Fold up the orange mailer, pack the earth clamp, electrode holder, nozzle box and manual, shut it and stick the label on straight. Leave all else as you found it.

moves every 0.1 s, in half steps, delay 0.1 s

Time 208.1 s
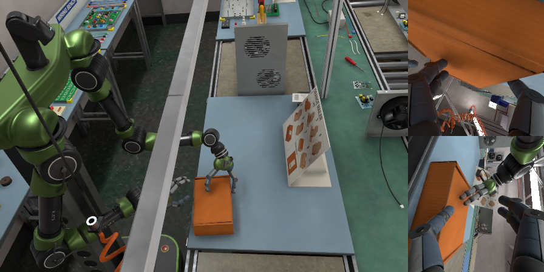C544 R447797481577521560511403520080t500451646i512548647m488548647e339762398 L483816492481570432595531506100t500559646i512442647m488441647e391769533

R499442502 L510454501i500500499
R499456502 L507462501i500499500
Li500499500
hold
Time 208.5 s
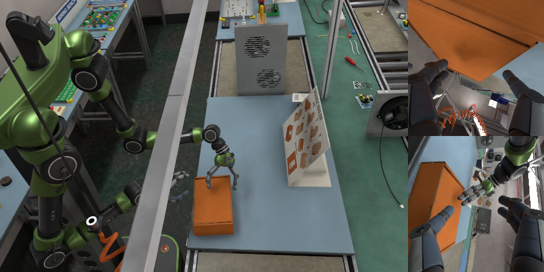C544 R447790482577521560511403520080t500451646i512548647m488548647e339762398 L485811492481570431595531505100t500559646i512442646m488441647e392769533

hold
hold
hold
B501503501
B503508503
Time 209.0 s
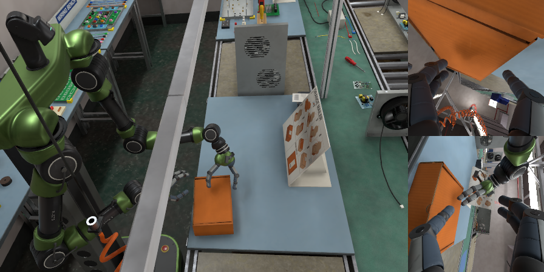C544 R448789482577521561511403520080t500451646i512548647m488548647e339762399 L485810493481570431595531505100t500559646i512442647m488441647e393769534

R499500502 B505515505
B507521507
B509527509
B511533512
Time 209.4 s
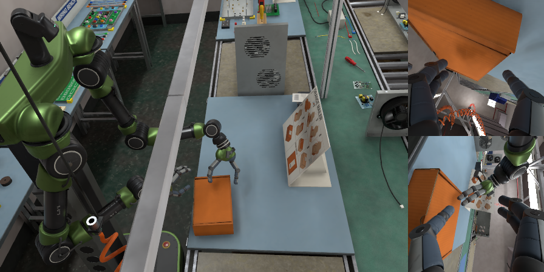C544 R450789492576521562511403520080t500451646i512548647m488548647e343762407 L488810504483570431595531507100t500559646i512442647m488441647e395769543

B512538514
B514542515
B516547516
B517552518
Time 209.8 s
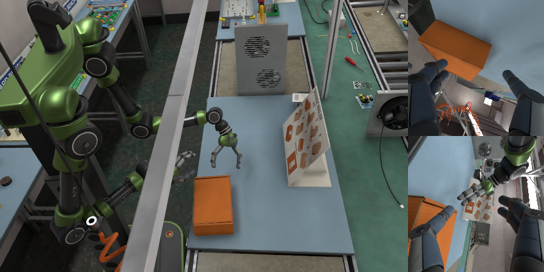C544 R455789511573521565510403521080t500451646i512548647m488548647e350762420 L492810524485570430594531511100t500559646i512442647m488441647e397769557

B518556520
B519559521
B520562522
B521564523
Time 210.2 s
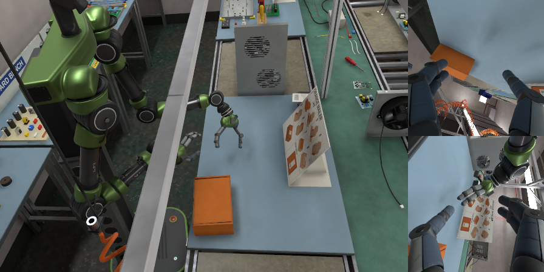C544 R461789547568521570508403521080t500451646i512548647m488548647e364762451 L497810563490570429593531518100t500559646i512442647m488441647e400769591

B522566523
B522568524
B522570524
B522570525
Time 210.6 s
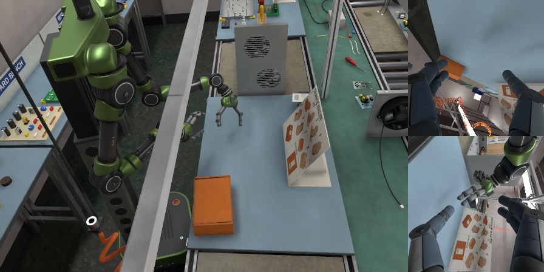C544 R465789580564521574507403522080t500451646i512548647m488548647e372762473 L500810597495570429592531523100t500559646i512442647m488441647e401769616

B522569525
B522569524
B522568523
B521566523
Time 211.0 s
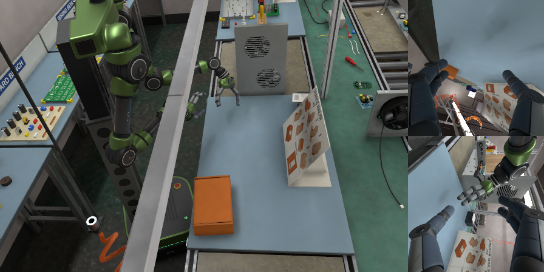C544 R466789623558521579505403522080t500451646i512548647m488548647e384762513 L499810644500570429590531531100t500559646i512442647m488441647e399769658

B520563523
B519560522
B519557520
B518554519
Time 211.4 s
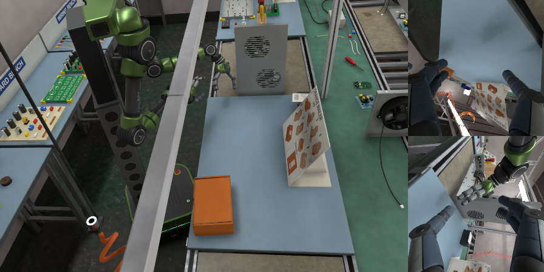C544 R464789657552521583504403523080t500451646i512548647m488548647e390762542 L496810680505570429588531537100t500559646i512442647m488441647e395769687

B516550517
B514545516
B513540514
B512534512
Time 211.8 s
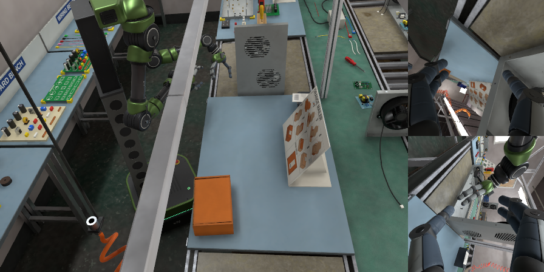C544 R462789683548521585503403523080t500451646i512548647m488548647e393762564 L492810707509570429586531541100t500559646i512442647m488441647e391769709

B510529510
B508523509
B506518507
B504512504
